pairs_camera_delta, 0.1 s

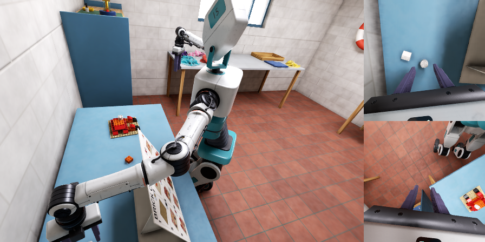R -38 -404 1345, -12 81 58, -38 50 -78, 42. L -322 408 584, -11 81 58, 86 -22 47, 60. Base. Camera 1533, 12 -81 -58

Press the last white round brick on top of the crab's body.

R: position x=+0 y=+0 z=+0 | L: position x=-3 y=+15 z=+10 rotation rx=-0.1 ry=-0.1 rz=+0.3 | base forward=+0 left=+0 turn_left=+0.0
